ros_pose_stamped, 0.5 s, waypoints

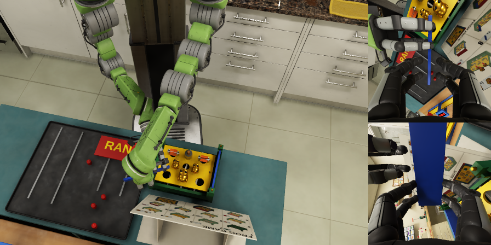R 560 0 211, 93 24 -28, -27 -7 -96, 47, tips 18 -31 146, 18 32 146, -18 32 146, -18 -31 146. L 597 -56 263, -27 -7 -96, 93 25 -28, 26, tips 18 21 147, 18 -21 147, -18 -22 147, -18 22 146. Base. Camera 1045 76 1363, -51 2 -86, 4 100 0
right_pose: {position: {x: 0.5597, y: -0.0002, z: 0.2111}, orientation: {x: -0.633, y: 0.490, z: -0.367, w: 0.475}}
right_gripper: {position: 0.0470}
right_thumb: {thumb_x: 0.0180, thumb_y: -0.0314, thumb_z: 0.1458}
right_index: {index_x: 0.0184, index_y: 0.0316, index_z: 0.1460}
right_middle: {middle_x: -0.0184, middle_y: 0.0316, middle_z: 0.1459}
right_ring: {ring_x: -0.0184, ring_y: -0.0314, ring_z: 0.1459}
left_pose: {position: {x: 0.5972, y: -0.0563, z: 0.2631}, orientation: {x: -0.601, y: -0.787, z: 0.112, w: 0.086}}
left_gripper: {position: 0.0256}
left_thumb: {thumb_x: 0.0184, thumb_y: 0.0206, thumb_z: 0.1467}
left_index: {index_x: 0.0184, index_y: -0.0210, index_z: 0.1466}
left_middle: {middle_x: -0.0184, middle_y: -0.0217, middle_z: 0.1466}
left_ring: {ring_x: -0.0184, ring_y: 0.0216, ring_z: 0.1462}
base: {forward: 0.0000, left: 0.0000, turn_left: 0.000}

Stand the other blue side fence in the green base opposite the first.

right_pose: {position: {x: 0.5594, y: 0.0008, z: 0.2108}, orientation: {x: -0.633, y: 0.489, z: -0.367, w: 0.475}}
right_gripper: {position: 0.0325}
right_thumb: {thumb_x: 0.0181, thumb_y: 0.0011, thumb_z: 0.1328}
right_index: {index_x: 0.0184, index_y: -0.0144, index_z: 0.1239}
right_middle: {middle_x: -0.0184, middle_y: -0.0143, middle_z: 0.1238}
right_ring: {ring_x: -0.0184, ring_y: 0.0144, ring_z: 0.1236}
left_pose: {position: {x: 0.5873, y: -0.0539, z: 0.2331}, orientation: {x: -0.603, y: -0.785, z: 0.112, w: 0.084}}
left_gripper: {position: 0.0077}
left_thumb: {thumb_x: 0.0184, thumb_y: 0.0107, thumb_z: 0.1467}
left_index: {index_x: 0.0184, index_y: -0.0117, index_z: 0.1466}
left_middle: {middle_x: -0.0184, middle_y: -0.0122, middle_z: 0.1467}
left_ring: {ring_x: -0.0184, ring_y: 0.0140, ring_z: 0.1462}
base: {forward: 0.0001, left: 0.0008, turn_left: 0.000}
